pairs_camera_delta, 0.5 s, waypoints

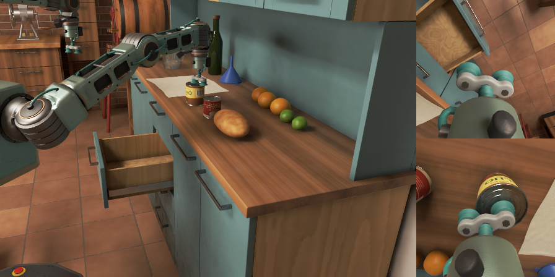R -34 -213 1423, -2 92 39, -71 -29 65, 0. L -542 -349 1488, -2 92 39, -90 -18 39, 40. Camera 1319, 2 -92 -39

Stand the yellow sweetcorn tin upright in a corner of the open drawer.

R: position x=+0 y=+5 z=+2 | L: position x=+0 y=+0 z=+0
